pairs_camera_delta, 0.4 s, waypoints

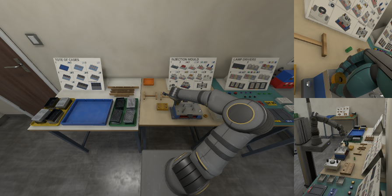R 227 41 747, 0 67 74, 73 -51 46, 19, tips 14 24 104, 20 55 105, 6 56 105. Base. Head 0 48. Camera 675, 0 -67 -74

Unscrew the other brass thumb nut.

position x=+2 y=+1 z=-1 rotation rx=+0.2 ry=-37.1 rz=-40.4 grip=-15 thumb thumb_x=-1 thumb_y=+19 thumb_z=-6 index index_x=-1 index_y=-7 index_z=-2 middle middle_x=+0 middle_y=-8 middle_z=-3 | base forward=+0 left=+0 turn_left=+0.0 | head pan=+0.1 tilt=+0.1
